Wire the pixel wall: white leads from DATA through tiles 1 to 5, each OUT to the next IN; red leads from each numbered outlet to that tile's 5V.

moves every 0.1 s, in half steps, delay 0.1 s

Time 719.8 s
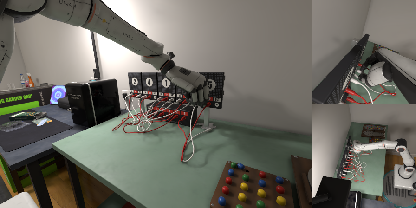C516 R538549404524594522581493442000t524556677i531585679m508562605r486557594l470555584e431467325

R498500499t504500500i497490498
R493500495501500498500t503500500i498490498
R489502492504500498500t504501500
R487502488505500496500t505501500i501494499
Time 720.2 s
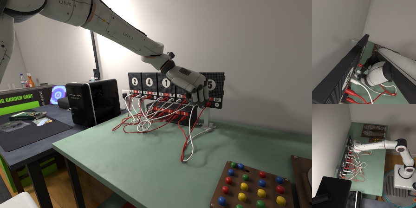C516 R538549403524594522581493442000t528555677i528580678m508562605r486557594l470555584e431467325

R487502488506500495500i502498499
R487500488505500496500t501501500i504502500
R487502488505500496500t498501500i505508501
R490500493t496501500i504508501
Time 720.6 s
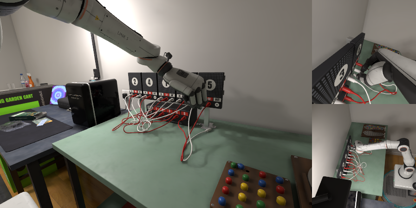C516 R536550401527593526581493441000t534555677i530576678m508562605r486557594l470555584e428465321

Rt496501499i501509500
R497500500i497501500
Rt498500500i496497500
Ri497495500
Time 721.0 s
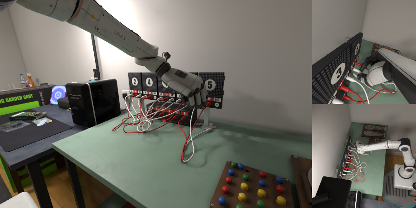C516 R535550400528592528581493441000t530556677i533586678m508562605r486557594l470555584e427464320

hold
Ri500498500
hold
R499500502
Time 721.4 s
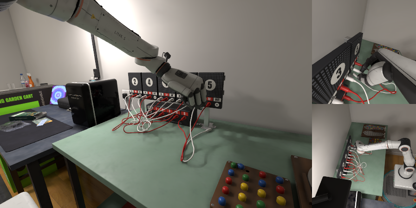C516 R535550400528592528581493441000t529556677i530582678m508562605r486557594l470555584e427464320

hold
hold
Ri499499499
Ri500499499
